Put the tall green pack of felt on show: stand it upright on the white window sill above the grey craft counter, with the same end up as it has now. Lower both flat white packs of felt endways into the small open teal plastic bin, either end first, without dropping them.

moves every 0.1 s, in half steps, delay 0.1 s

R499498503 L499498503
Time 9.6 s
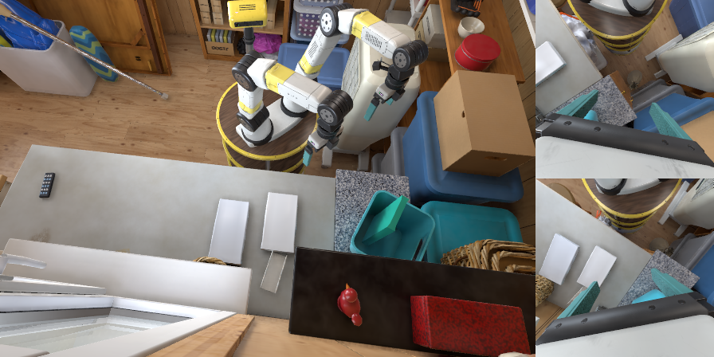C568 R546733368500600500579500562110e485691427 L606733416500600500579500562110e564691489

R503502498498498497500
R509506492498494492500 L498500501
R518510483498490485500
R528516472497486479500
R536518466494482473500
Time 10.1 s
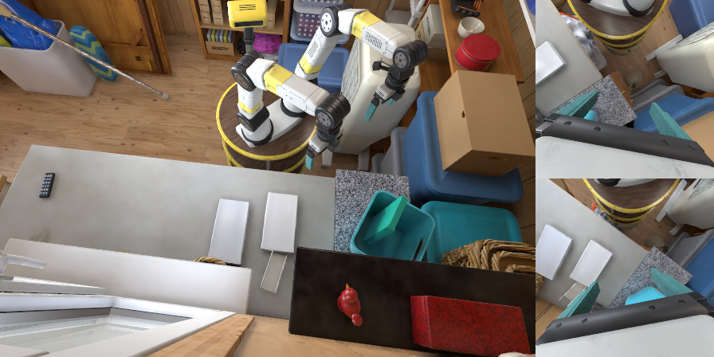C568 R550735364510599499574493567110e484691426 L606733416500600500579500562110e564691489

R538520462493478472500
R537520460492478470500
R536520459491478468500
R535518457491480468500
R534516455489480469500
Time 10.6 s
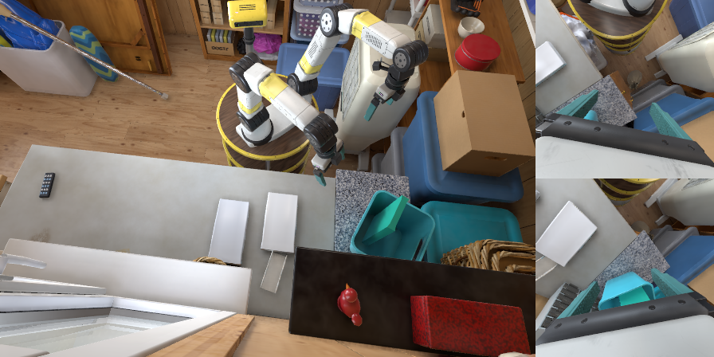C568 R559740354535594497557481580110e483691425 L606733416500600500579500562110e564691489

R531516454490478471500
R531516454490478471500
R531516454489478469500
R530516455488478470500
R529516454489478472500
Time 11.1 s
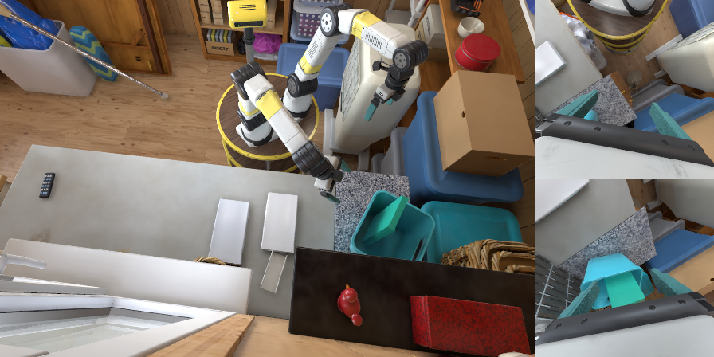C568 R569745341559580499533477592110e484693418 L606733416500600500579500562110e564691489

R531516454490478471500
R531516454490478471500
R531514454489478472500
R532514456489478472500
R533516458490478471500
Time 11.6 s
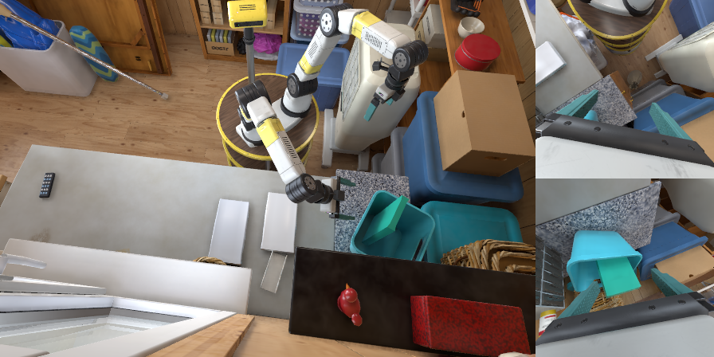C568 R578750327577563507506481598110e487699404 L606733416500600500579500562110e564691489

R537516460490478471500
R540516461490476471500
R544516464492476470500
R546518464494478469500
R549516469495480471500
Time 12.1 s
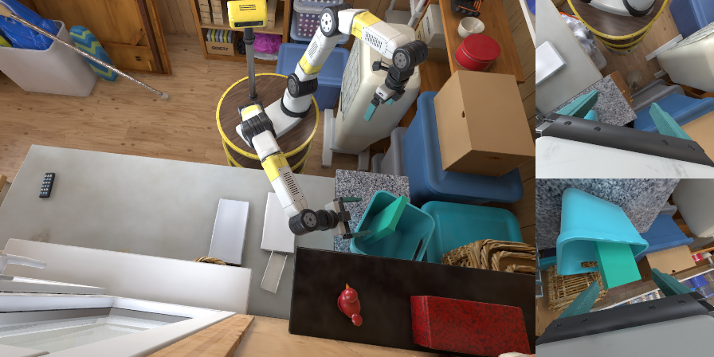C568 R589755316588541522480491598110e491715383 L606733416500600500579500562110e564691489

R550516474496480472500
R542514481497484479500
R531510485497488483500
R518502495499494489500
hold
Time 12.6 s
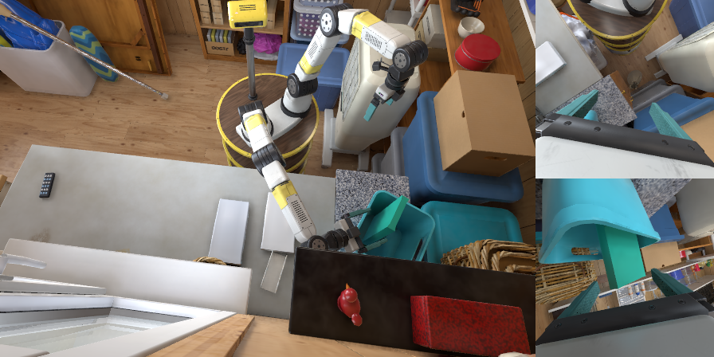C568 R600759309590524535464500593110e500738366 L606733416500600500579500562110e564691489

R500498504
R499500503500500500500
hold
R500498504
R505500509
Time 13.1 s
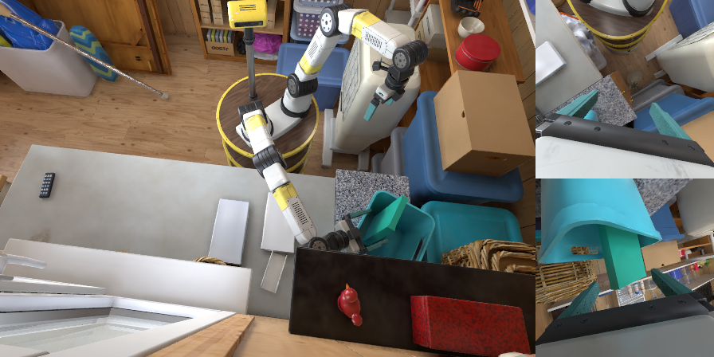C568 R600759309591524535464500593110e501740365 L606733416500600500579500562110e564691489

R515504510
R530508515
R544514521
R553516525500498500500
R558516525
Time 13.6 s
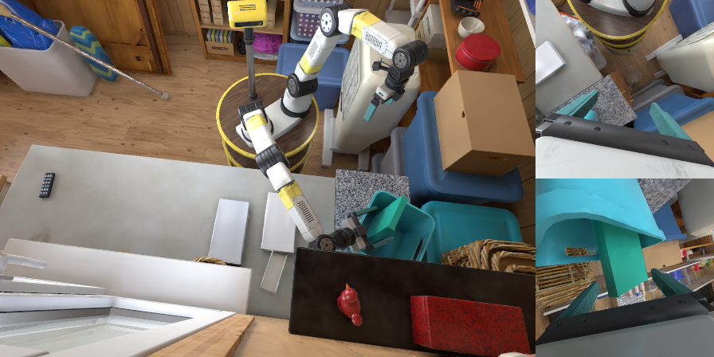C568 R608762312590523536463500593110e503740366 L606733416500600500579500562110e564691489

R552512523
R541506520
R530504515
R519500510500500500476
hold
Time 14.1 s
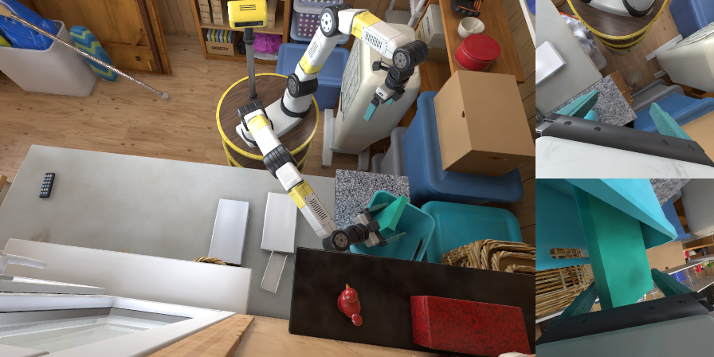C568 R620765317590524536463500593110e511742367 L606733416500600500579500562110e564691489

R498498504500500500460
R492498502500498500460
R489498501500496500460
R487500501500496500468
R485500502499494498490
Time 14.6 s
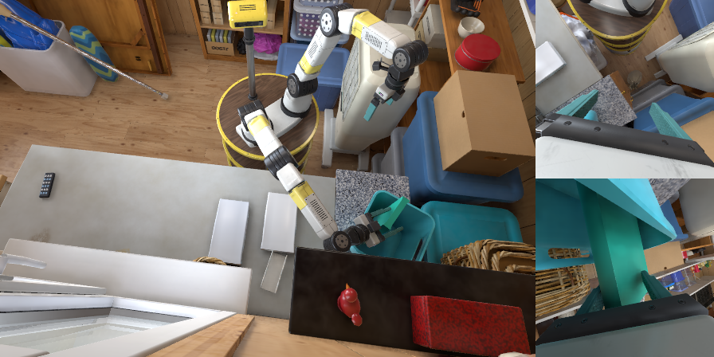C568 R619764317589524538461500592070e512744366 L606733416500600500579500562110e564691489

R485500502500494500462
R488498502500496500460
R490498503500496500460
R492498502
R497500502500498500460
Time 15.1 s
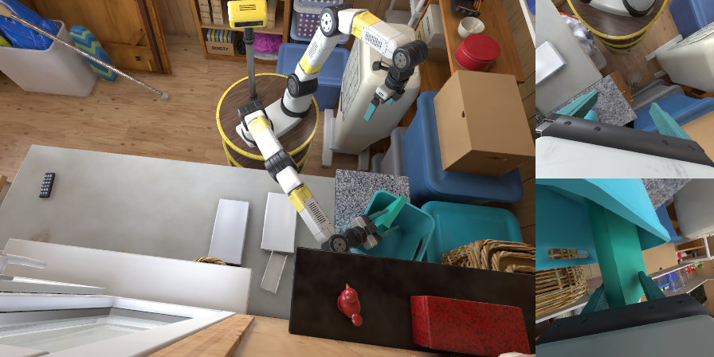C568 R616764316588523542457500590048e512747365 L606733416500600500579500562110e564691489

R498498504499498498490
R499498505500500500490
R498498504500500500490
R498498504500500500490
hold
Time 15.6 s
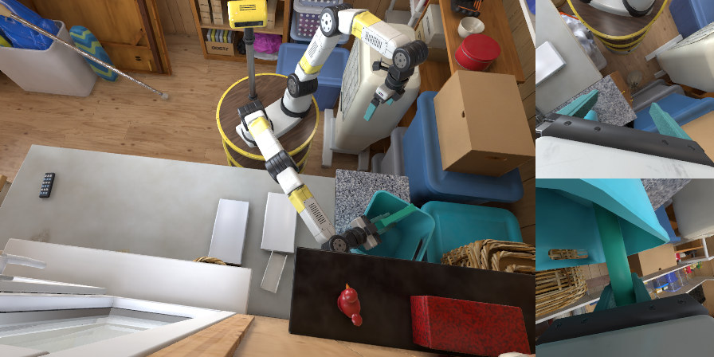C568 R616765316587524543456500590030e513749364 L606733416500600500579500562110e564691489

hold
hold
hold
hold
hold
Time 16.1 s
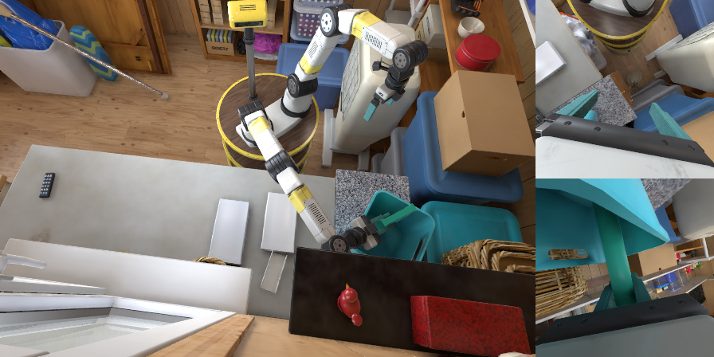C568 R616765316587524543456500590030e512749364 L606733416500600500579500562110e564691489

R499498505
R498496508
hold
hold
hold
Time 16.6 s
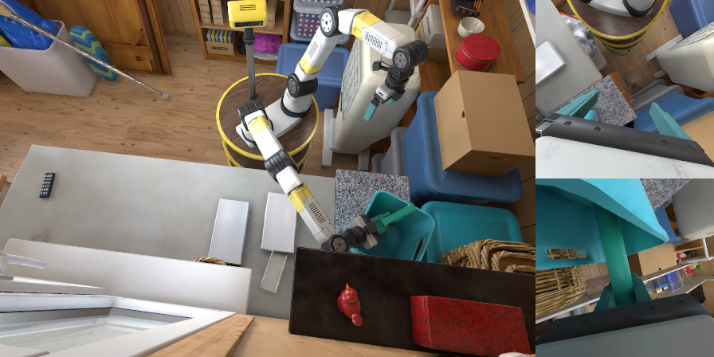C568 R616764317587524542456500590030e512747365 L606733416500600500579500562110e564691489

R498484504500502500500
R498466504500506500500
R499444503499514498500
R501428502499518498500
R499412503500522500500
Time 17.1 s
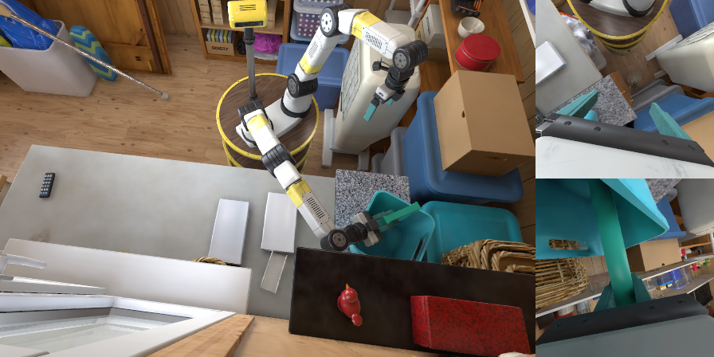C568 R616756317590523536463500593030e509741367 L606733416500600500579500562110e564691489

R501404502500526500500e481422548
R501402502500528500500
R501402502500528500500
R500402500500528500500
R500402500499528498500
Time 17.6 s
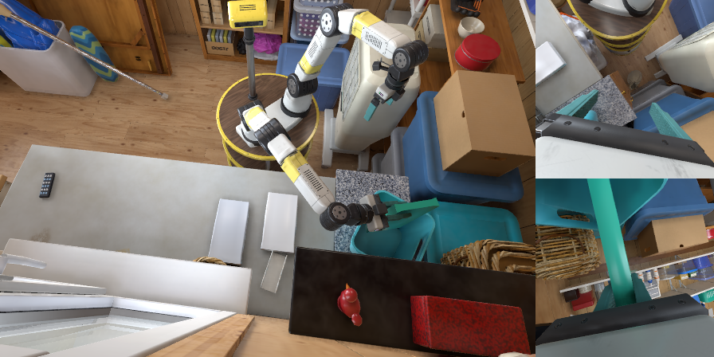C568 R616730316596523513487500599030e503720380 L606733416500600500579500562110e564691489

R498408501499526498500
R498420501500524500500
R498440501500518500500
R499458503499512498500
R498478501
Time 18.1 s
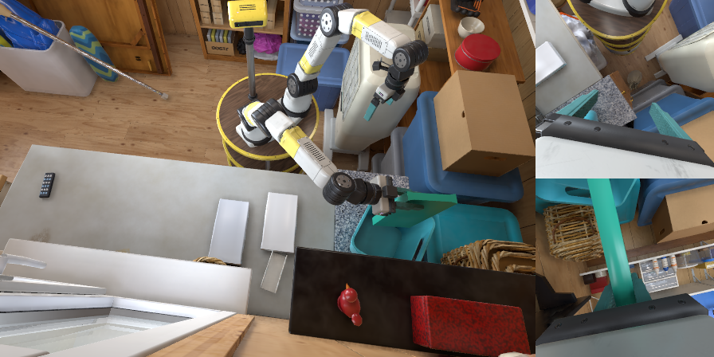C568 R616710316597523493508500600030e501709392 L606733416500600500579500562110e564691489

hold
hold
hold
R485490502500506500500
R466482501500512500500
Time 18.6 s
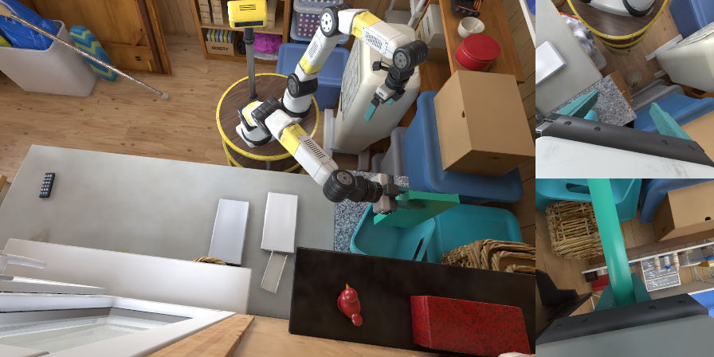C568 R616708315597523491509500600030e501708393 L606733416500600500579500562110e564691489

R442468499500520500500
R425462494500528500500
R412456495500534500500
R405454495502536499500
R400454495503536501500
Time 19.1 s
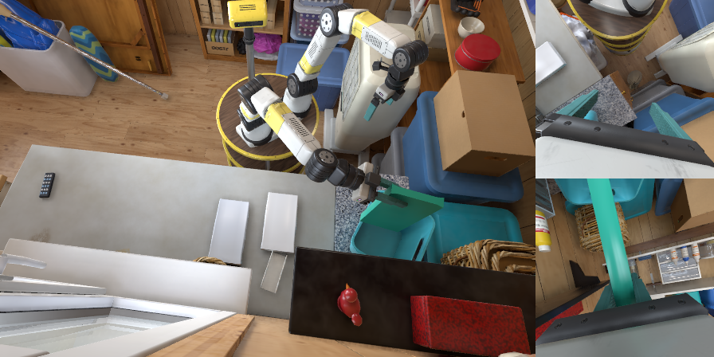C568 R598699314592522468533500594030e489698408 L606733416500600500579500562110e564691489

R400456495501534502500
R400458498500536500500
R397460497500536500500
R395462498501536502500
R395464498503536501500
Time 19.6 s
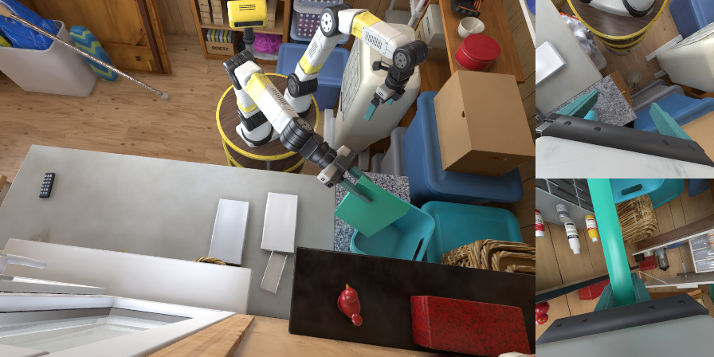C568 R570688312576523439563499578030e477691428 L606733416500600500579500562110e564691489

R392466497502536499500
R392470497500536500500
R391472498500536500500
R391474498500536500500
R392476497500536500500
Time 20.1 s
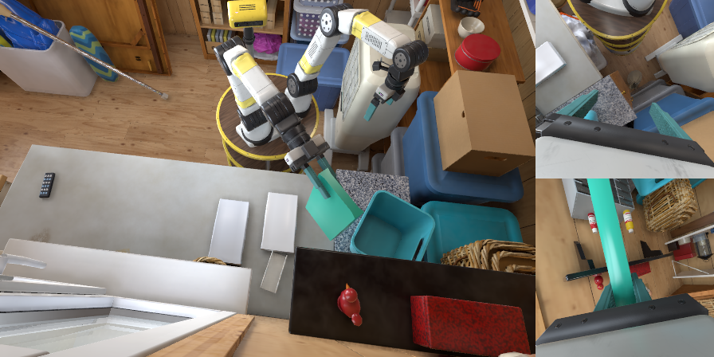C568 R540679311551524418585498553030e469689442 L606733416500600500579500562110e564691489

R391480495501538502500
R390482494503538501500
R390484494502536499500
R389486492500536500500
R389488492500536500500
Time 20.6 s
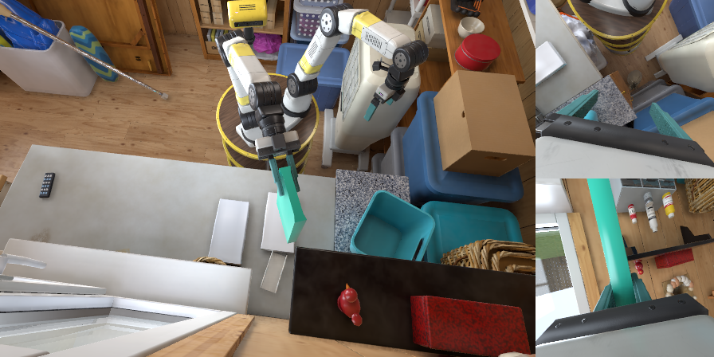C568 R510675309521525405598498521030e468689451 L606733416500600500579500562110e564691488

R390492489500538500500
R392494488500538500500
R393500485500536500500
R393502483502536499500
R394504480500536500500
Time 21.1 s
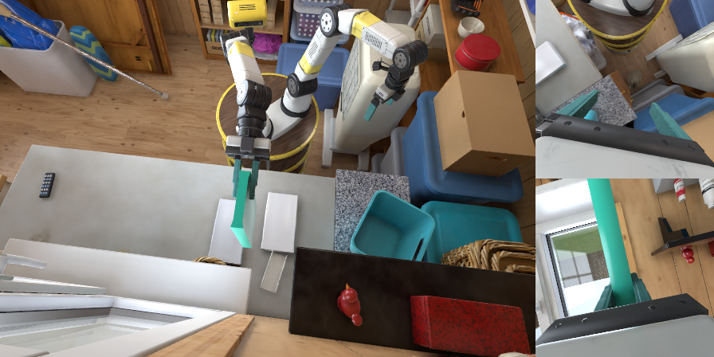C568 R481674305488526404599498487030e472688451 L606733416500600500579500562110e564691488

R397508476500536500500
R399512473500536500500
R400516470500538500500
R402520466500536500500
R405522462501536502500
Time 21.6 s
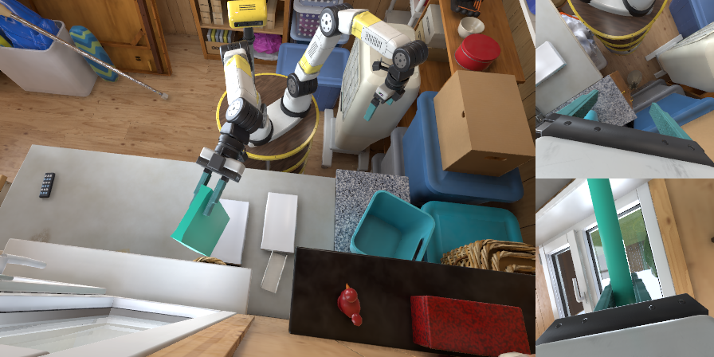C568 R453677297456527414589498454030e472689439 L606733416500600500579500562110e564691489

R409526458501536502500
R412530451500536500500
R417534448498534501500
R424538444498534501500
R430540439500532500500
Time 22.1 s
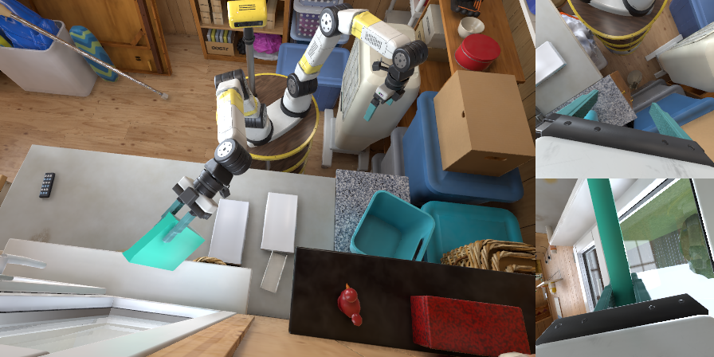C568 R429686283430527434569499427030e469696414 L606733416500600500579500562110e564691489

R436542437501530502500
R447540447499526503500
R458536459499520503500
R473530476498514501500
R485524490498508501500
